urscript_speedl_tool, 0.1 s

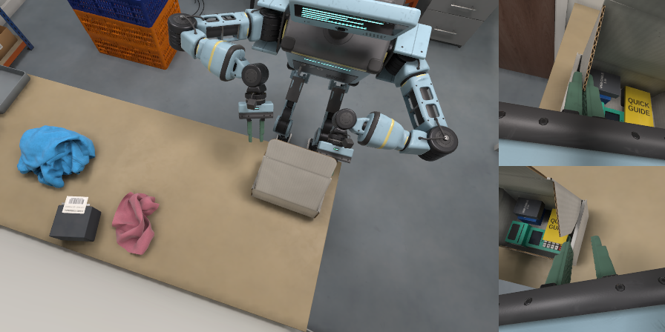R 30 896 496, 2 73 -69, -100 -3 -6, 27. L 271 948 367, -25 49 -84, -96 -2 28, 2. Base. Camera 1848, 1 92 40, 100 -1 0

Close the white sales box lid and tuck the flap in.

speedl(in_tool([0.078, 0.084, -0.031, 0.64, -0.27, -0.71]), a=5) # right
rq_move(108) # right
speedl(in_tool([0.000, 0.000, 0.000, 0.00, 0.00, 0.00]), a=5) # left
rq_move(255) # left
set_base([0.000, 0.000, 0.00])
